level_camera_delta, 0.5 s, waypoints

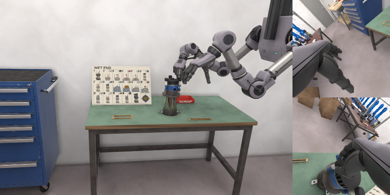R 268 363 1659, 0 100 0, -47 0 -88, 21, tips 15 29 124, 22 65 125, 5 64 125, -11 40 65, -27 38 58. L 245 240 1047, 0 100 0, 100 0 6, 96, tips 15 12 123, 26 -105 124, 5 -106 125, -16 -106 122, -40 -102 103. Base. Camera 653, 1 30 95, 100 -4 0

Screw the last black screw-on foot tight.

R499500498500613500484t501510497i500495499m500494498r500500495l500500496 L500500500t500500500i500500500m500500500 B500500500
